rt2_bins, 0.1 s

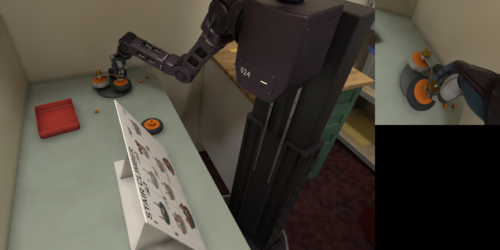R 197 -680 108, 1 1 -100, 5 -100 -1, 26, tips 13 21 104, 20 59 105, 5 59 105, -8 33 54, -18 33 48. Base. Camera 629 372 746, -47 -60 -65, -80 61 2

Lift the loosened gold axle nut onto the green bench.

0 128 128 128 128 128 98 194 128 126 128 128 128 128 128 128 128 128 128 128 128 128 128 128 128 128
